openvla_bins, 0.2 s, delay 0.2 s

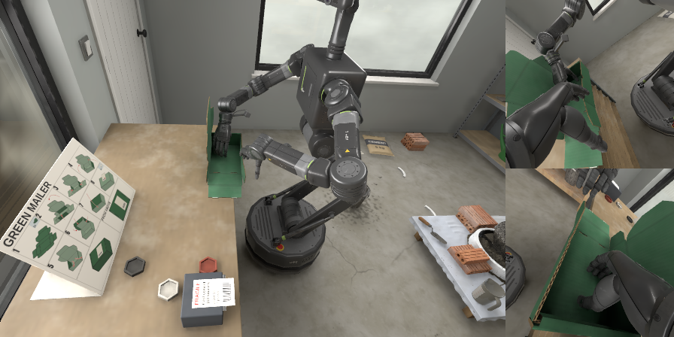R -135 -88 1310, -9 75 66, -10 65 -75, 53, tips 15 13 125, 21 80 125, 4 80 125, -12 81 121, -27 83 109. L 3 -10 1108, -11 71 70, 23 70 -68, 96, tips 15 12 123, 21 -106 124, 4 -106 125, -13 -107 122, -28 -104 102. Base. Camera 1624, 9 -75 -66

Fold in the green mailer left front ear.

128 128 128 128 128 128 100 128 129 128 128 128 128 128 128 128 128 128 128 128 128 128 137 150 138 139 120 124 255 128 128 128 128 128 128 128 128 128 128 128 128 128 128 128 128 128 128
